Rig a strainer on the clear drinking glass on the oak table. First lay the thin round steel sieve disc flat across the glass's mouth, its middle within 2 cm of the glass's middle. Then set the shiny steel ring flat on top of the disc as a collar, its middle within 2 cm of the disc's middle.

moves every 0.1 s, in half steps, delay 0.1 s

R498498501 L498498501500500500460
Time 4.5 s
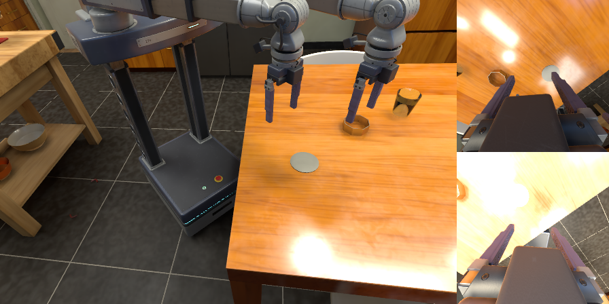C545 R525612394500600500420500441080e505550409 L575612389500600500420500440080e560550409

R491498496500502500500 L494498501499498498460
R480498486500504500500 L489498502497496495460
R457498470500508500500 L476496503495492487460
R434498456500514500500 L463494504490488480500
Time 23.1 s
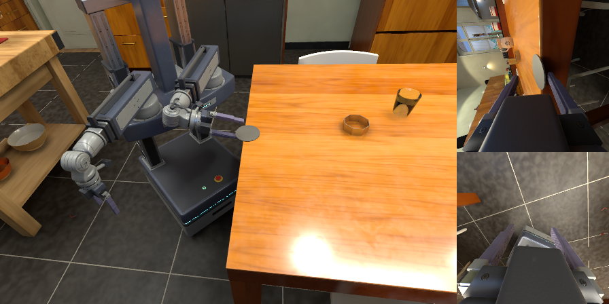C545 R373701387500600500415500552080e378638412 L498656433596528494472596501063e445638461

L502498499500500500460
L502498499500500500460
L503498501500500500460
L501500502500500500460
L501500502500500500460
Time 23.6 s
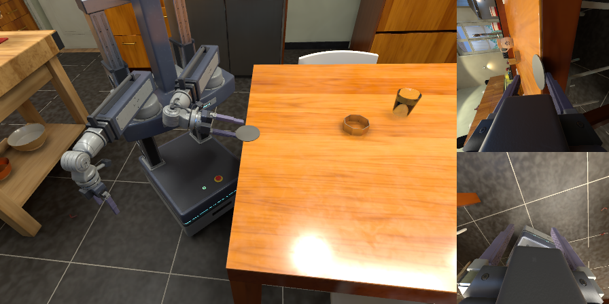C545 R373701387500600500415500552080e378638412 L498656433596528494472596501049e445638461

L500500500500500500460
hold
hold
L503498501
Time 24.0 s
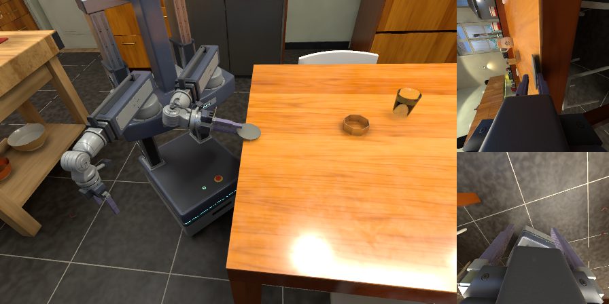C545 R373701387500600500415500552080e378638412 L498656433596528494472596502013e445638461

hold
hold
hold
L511498498
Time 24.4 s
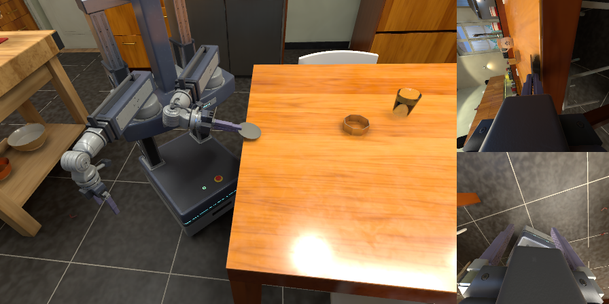C545 R373701387500600500415500552080e378638412 L498656433596528494472596501002e445638461

L522496498499500498500
L540490497500500496500
L554486496500500496500
L565484496500500493500
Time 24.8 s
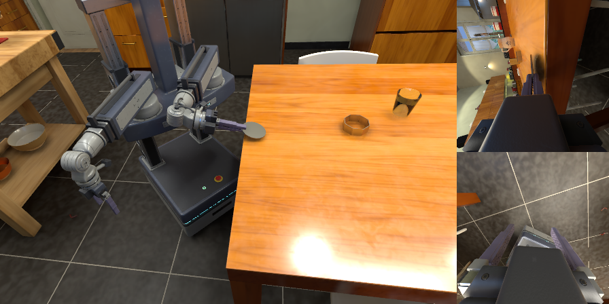C545 R373701387500600500415501552080e378638412 L504655433596527494473596501002e448638461

L570484496500500493500
L576482494498502492500
L583480490496502493500
L591480485495502491500
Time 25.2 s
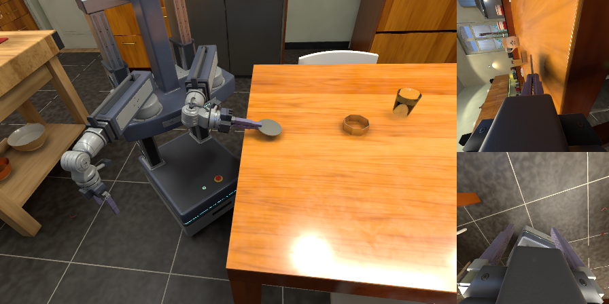C545 R373701387500600500415501552080e378638412 L520652431597521494479598500002e461638460

L601478482495504491500
L606478483494504490500
L607478488492504491500
L607476492494504490500
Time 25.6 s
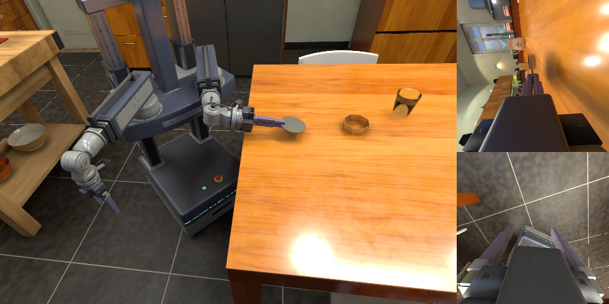C545 R373701387500600500415501552080e378638412 L538648428598516492484599497002e472638459

L608476498495504491500
L609478503497506490500
L607478508497506490500
L607478516498504489500
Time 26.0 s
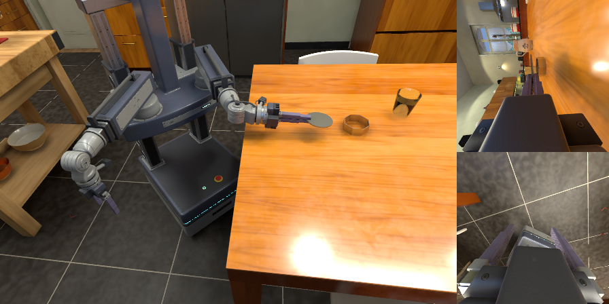C545 R373701387500600500415501552080e378638412 L562644428599509487490599494002e492638460

L606478521499504491500
L607480527499504491500
L603480532499506491500
L602482539502506492500
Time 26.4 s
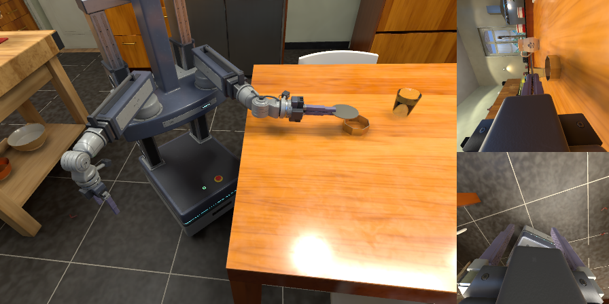C545 R373701387500600500415501552080e378638412 L581641432599504485495600494002e505638462

L600484543503504493500
L596486548503504493500
L594486553503504493500
L588488557504504495500
